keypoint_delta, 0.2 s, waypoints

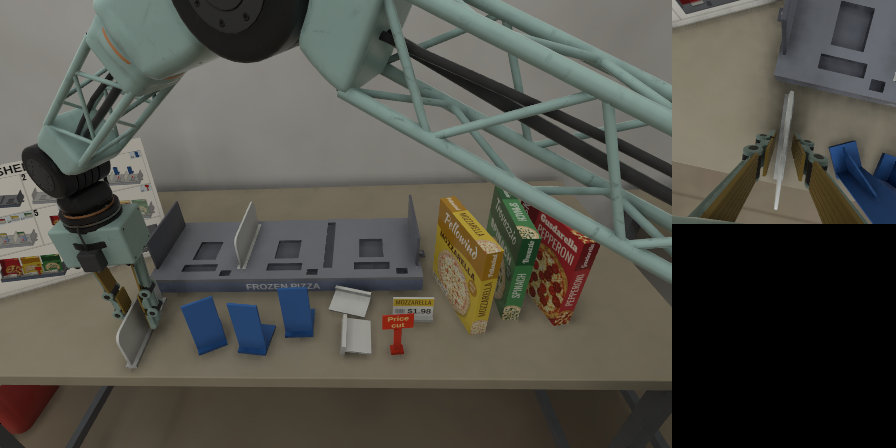R -428 579 547, 0 100 -1, 100 0 4, 32. Base. Camera 625, -3 57 82, 100 6 0

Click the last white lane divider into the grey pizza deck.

R501508500498500500498500500 B500500500
